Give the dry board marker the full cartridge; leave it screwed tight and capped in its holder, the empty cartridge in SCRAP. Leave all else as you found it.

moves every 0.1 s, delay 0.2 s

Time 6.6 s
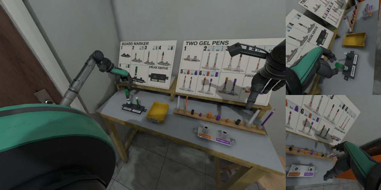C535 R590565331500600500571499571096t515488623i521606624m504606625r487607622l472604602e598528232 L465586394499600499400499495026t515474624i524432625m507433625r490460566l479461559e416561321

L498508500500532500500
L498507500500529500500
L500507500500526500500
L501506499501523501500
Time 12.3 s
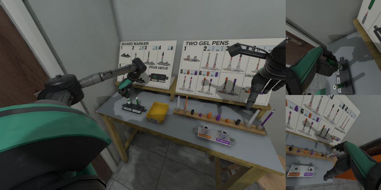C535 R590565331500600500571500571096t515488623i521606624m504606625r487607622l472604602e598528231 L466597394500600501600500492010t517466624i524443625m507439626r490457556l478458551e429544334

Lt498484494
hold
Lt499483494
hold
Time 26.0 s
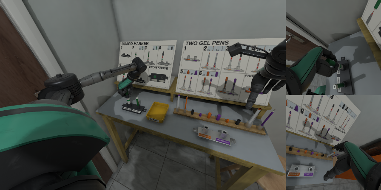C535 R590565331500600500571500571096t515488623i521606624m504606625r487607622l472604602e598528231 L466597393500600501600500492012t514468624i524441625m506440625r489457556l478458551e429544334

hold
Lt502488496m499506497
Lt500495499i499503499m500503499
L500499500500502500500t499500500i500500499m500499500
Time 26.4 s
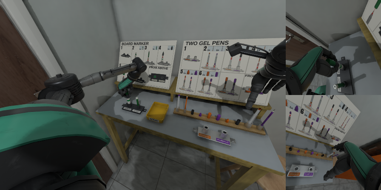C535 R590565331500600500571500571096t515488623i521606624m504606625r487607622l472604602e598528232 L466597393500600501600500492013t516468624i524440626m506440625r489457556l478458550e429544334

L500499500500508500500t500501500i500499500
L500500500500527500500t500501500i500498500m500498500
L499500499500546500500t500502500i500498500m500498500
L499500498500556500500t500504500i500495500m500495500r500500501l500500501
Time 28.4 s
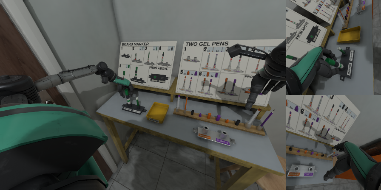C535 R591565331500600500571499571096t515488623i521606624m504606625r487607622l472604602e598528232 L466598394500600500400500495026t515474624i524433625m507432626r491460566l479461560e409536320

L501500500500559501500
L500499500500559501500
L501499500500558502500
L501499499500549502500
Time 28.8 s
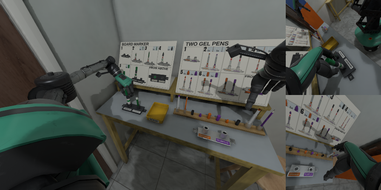C535 R591566331500600500571499571096t515488623i521606624m504606625r487607622l472604602e598528232 L466598394501600501431500572026t515474624i524433625m507432626r491460566l479461560e431542335

L500499499499528502500e529497509
hold
L498500500500501502500
L499500500
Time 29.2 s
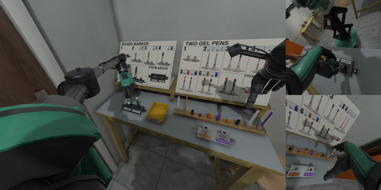C535 R590565331500600500571500571096t515488623i521606624m504606625r487607622l472604602e598528232 L466597394501600500470501595026t515474624i524433625m507432626r491460566l479461560e443541340

Lt500496500i499505500m500505500
Lt500495500m500506500
Lt500495500i500506500m500506500
Lt500496500i500506500m500506500
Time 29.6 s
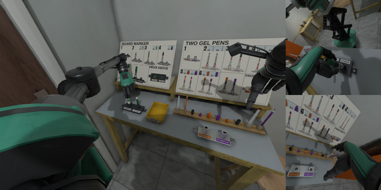C535 R590565331500600500571500571096t515488623i521606624m504606625r487607622l472604602e598528232 L466597394500600500470500595020t515471624i524436626m507436626r491460566l479461560e444541340

L500500499500498500500t500501500i500506500m500506499
L500500499500496500500t500499500i500502500m500502499
L499500500500488500500t501491498i499503499m499503498l500500499
L499501500500467500500t502481494i499505497m499506496r499500497l500500497
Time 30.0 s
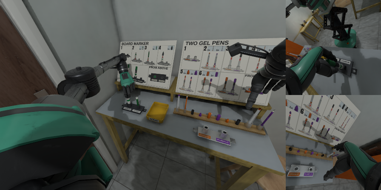C535 R590565331500600500571500571096t515488623i521606624m504606625r487607622l472604602e598528232 L466597394500600500467500594016t515471625i524441626m507440626r491460566l479461560e443541339

L499501500500450500500t503476491i498509496m499510495l501500497
L498499500500443499500t503479492i498510496r500500497
L498499499500441499500i498512496m500511496r500500497l501499498
L499499499500441499500l501500498
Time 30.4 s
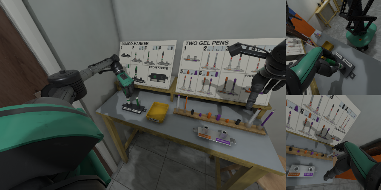C535 R590565331500600500571500571096t515488623i521606624m504606625r487607622l472604602e598528232 L466597394498600500418499558012t515467624i524440625m506440625r490460563l479461557e426541333

L499499499500442499500t502481493r500500497l500500498
L499500499501444499500r500500497l500500498e461487463
L499500499501447499500
L500499499501454498500r500499497l500499498
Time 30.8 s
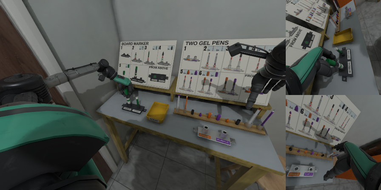C535 R590565331500600500571500571096t515488623i521606624m504606625r487607622l472604602e598528232 L465597394498600499403498477012t515467624i525440625m506440625r490460560l479460554e406535318

L500499499501460499500
L501499499500462500500
L501500499500462500500r500499499l500499498
L501500499500463500500
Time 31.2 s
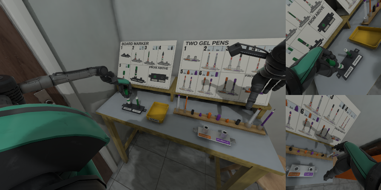C535 R590565331500600500571500571096t515488623i521606624m504606625r487607622l472604602e598528232 L465597393500600499435499424012t515467624i525440625m506440625r490459557l478459552e400530310

L501500499500462500500
L501500499500457500500r499498499
L501500500500452500500
L501500500500448500500
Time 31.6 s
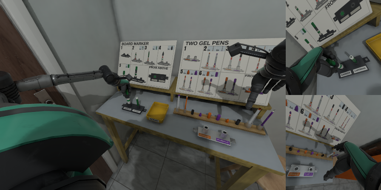C535 R590565331500600500571499571096t515488623i521606624m504606625r487607622l472604602e598528232 L466597393501600499487499401012t515467624i525440625m506440625r490458556l478458551e402528311

L501500500500444501500
L501500500499442501500
L501500500499442500500
L501499500499442500500
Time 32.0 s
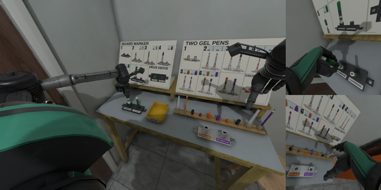C535 R590565331500600500571499571096t515488623i521606624m504606625r487607622l472604602e598528232 L466597393502600501570499429012t514467624i525441625m506440625r490457556l478458551e412536323

L501499500499441501500e545518527
L501499499498456501500
L501499499499479501500
hold
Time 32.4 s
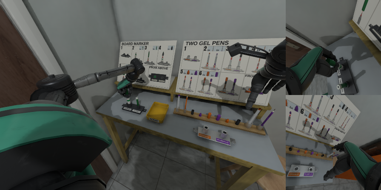C535 R590565331500600500571500571096t515488623i521606624m504606625r487607622l472604602e598528231 L466597393501600501600500491012t514467624i525441625m506440625r490457556l478458551e427544333

Lt504480493
hold
Lm499510496
Lt501491497i499505498m500505498
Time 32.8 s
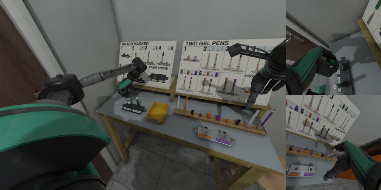C535 R590565331500600500571500571096t515488623i521606624m504606625r487607622l472604602e598528232 L466597393500600501600500493012t515467624i525441625m506440625r490457556l478458551e429544334

L501499500499501500500t499500500i500499500m500499500
L500499500499502500500t499501500
L500500500500504500500t500501500i500498500m500498500
L500500499500518500500t500502500i500498500m500498500
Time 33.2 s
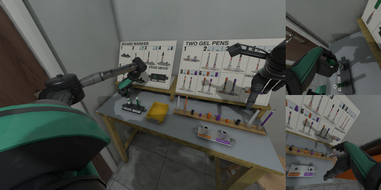C535 R590565331500600500571500571096t515488623i521606624m504606625r487607622l472604602e598528232 L466597393500600500600500491015t515469624i525439626m506439626r490457556l478458551e429544334

L500500499500540500500t500503500i500497500m500497500
L499499499500554500500t500505500i499494500m500494500r500501502l500501501
L498499498500558500500t500503500i499495500r500502506l501502505
L499499498500558500500m500497500r500501505l500502504
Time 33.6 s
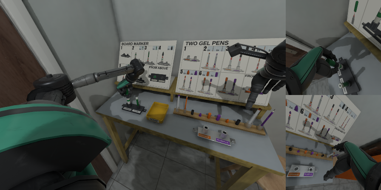C535 R590565331500600500571500571096t515488623i521606624m504606625r487607622l472604602e598528232 L466597393500600500583500445022t514472624i525436625m506435626r490457556l478459551e419540328

L499500498500558499500r500501503l501501506e465479466
L499500499500557499500r500502504
L499500499500556499500l501500504
L499499500501552499500l500500502
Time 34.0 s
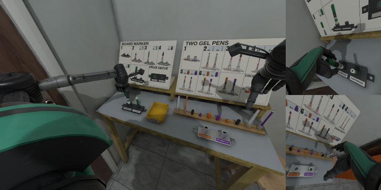C535 R590565331500600500571500571096t515488623i521606624m504606625r487607622l472604602e598528232 L466597393499600499513499401027t514474624i524432625m506432626r490459562l479461557e404531315

L498498501501544498500r500500502
L498498501501538499500l500500501
L499499501501536499500r500499501
L499500502500536499500r500499501
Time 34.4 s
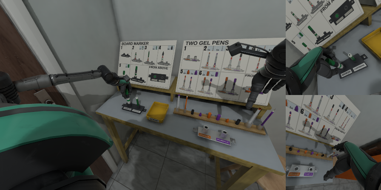C535 R590565331500600500571500571096t515488623i521606624m504606625r487607622l472604602e598528232 L466597393499600499448499414027t514474624i524432625m506432626r490461565l478461559e400528309

L500499502500537499500
L500499501500540500500
L500500500500546500500
L501500500500553500500
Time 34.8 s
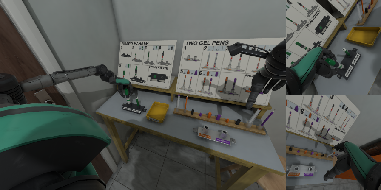C535 R590565331500600500571499571096t515488623i521606624m504606625r487607622l472604602e598528232 L465597393499600500411499454027t515474624i524432625m506432626r490460566l478461560e403532313

L501500501500557500500
L501500501500558500500
L501500500500558501500
L500500500500558502500e559510533
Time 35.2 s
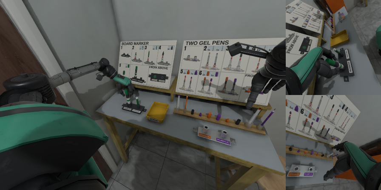C535 R590565331500600500571499571096t515488623i521606624m504606625r487607622l472604602e598528232 L466597393500600500406500533026t515474624i524432625m506432626r490460566l478461560e417539327

L500500500500559502500
L501498500500553502500
L500499499499532502500
L499499500500512502500
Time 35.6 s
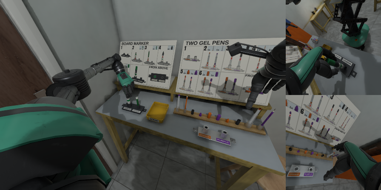C535 R590565331500600500571499571096t515488623i521606624m504606625r487607622l472604602e598528232 L466597394501600501460500592026t515474624i524432625m506432626r490460566l478461560e440542338

hold
hold
L500500499500499501500t500497500i500504500m500504500
L500501499t500496500i500505500m500506500
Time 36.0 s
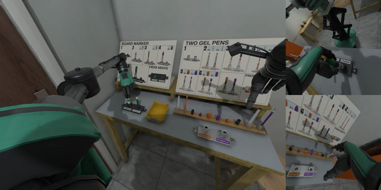C535 R590565331500600500571499571096t515488623i521606624m504606625r487607622l472604602e598528232 L466597394500600500470500595026t515474624i524432625m506432626r490460566l478461560e443542339

Lt500496500i500506500m500506500
L500500500500499500500t500496501i500506500m500506500
L500499500500497500500t500497501i500506500m500506500
L500500500500492500500t500501500i500506500m500501499
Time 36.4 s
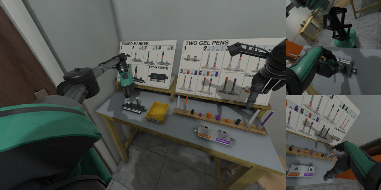C535 R590565331500600500571500571096t515488623i521606624m504606625r487607622l472604602e598528232 L466597393500600500468500595016t515470625i524439626m506439626r490460566l478461560e443542339

L499500500500474500500t501494498i499502499m500503498e477497493
L499501500500454500500t502485496i499505498m500506497r500500498l501500498
L498500499500444499500t503478493i498507497m499510496r500500497
L498499499500441499500t503477492i498510496m499511495l501500497
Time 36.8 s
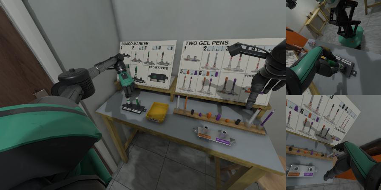C535 R590565331500600500571500571096t515488623i521606624m504606625r487607622l472604602e598528232 L466597394499600500437499578014t514469624i524441626m506440625r490460566l479461559e433542336

L498499499500441499500i498511496r500500497
L499500499500441498500m500511495r500500497l501500497
L499500499500443498500t503480493e458486461
L499499498500446499500r500500497l500500498
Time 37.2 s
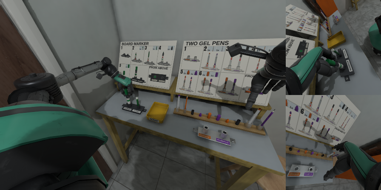C535 R590565331500600500571500571096t515488623i521606624m504606625r487607622l472604602e598528232 L466597394498600499400498503012t515467624i524441626m506440625r490460562l479461556e411536322

L500499499501452499500l500500498
L500499499501458499500
L501499499501462499500r500499498l500499498
L501499499500463499500
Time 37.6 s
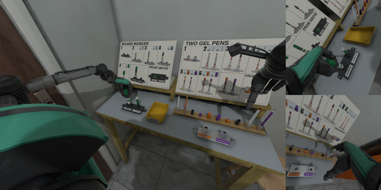C535 R590565331500600500571500571096t515488623i521606624m504606625r487607622l472604602e598528232 L465597393500600499423499437012t515467624i525441626m506440625r490460559l479460554e401531311

L501500499500463500500
L501500499500462500500r500499498l500499499
L501499499500458500500
L501500500500452501500
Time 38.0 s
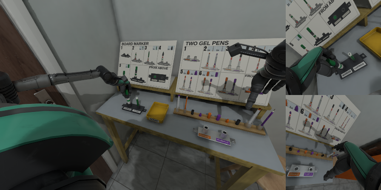C535 R590565331500600500571500571096t515488623i521606624m504606625r487607622l472604602e598528232 L466597393501600499467499406012t515467624i525441626m506441625r490459557l478459552e401527310

L501500501500447501500r499498499l500499499
L501499501500444501500
L501498500500442501500
L501498500500442501500
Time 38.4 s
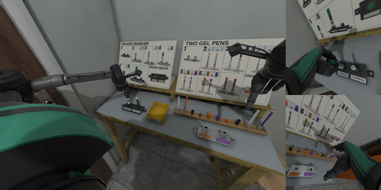C535 R590565331500600500571499571096t515488623i521606624m504606625r487607622l472604602e598528232 L466597393501600500540499409012t515467624i525441626m506441625r490457556l478458551e408533319

L501499500499447501500
L501499499499457501500e533515522
L501499499499466501500
L501499499499469500500t502479492i497512495m499509496
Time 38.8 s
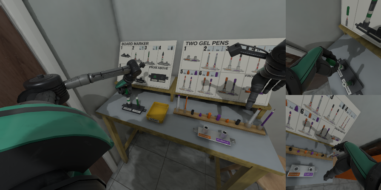C535 R590565331500600500571499571096t515488623i521606624m504606625r487607622l472604602e598528232 L466596393501600501592499461011t515467624i525441626m506441625r490457556l478458551e422542330

L500498499499477500500e517499509
L499496500
L499493500500498500500
L500494499e500495500
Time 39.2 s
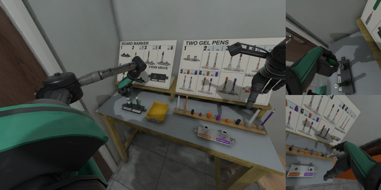C535 R590565331500600500571500571096t515488623i521606624m504606625r487607622l472604602e598528231 L466595393500600501600500492011t515467624i525440625m505441625r490457556l478458551e428542334

L500495499e501494501
hold
hold
hold
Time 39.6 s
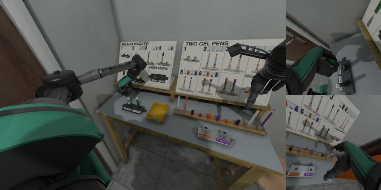C535 R590565331500600500571500571096t515488623i521606624m504606625r487607622l472604602e598528232 L466594393501600501600500492011t515467624i525440625m505441625r490457556l478458551e428541334

Lt502481493i497513495
hold
hold
L500493500500503500500
L500486500500508500500
